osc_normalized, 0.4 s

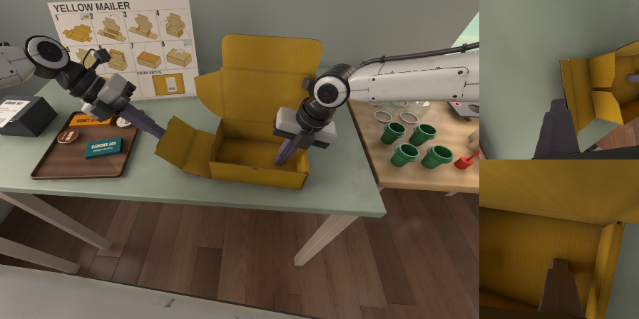R 510 -46 16, 7 24 -97, 1 -97 -24, 0. L 507 280 74, 12 -57 -81, 0 -82 57, 0. Base. Head 8 53. Camera 142 11 483, 60 9 -79, 15 -99 0

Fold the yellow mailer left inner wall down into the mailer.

[0.000, 0.000, 0.000, 0.000, 0.000, 0.000, 1.00, 0.005, -0.267, 0.266, 0.065, 0.015, -0.049, 0.99, 0.000, 0.000, 0.000, 0.000, 0.000]
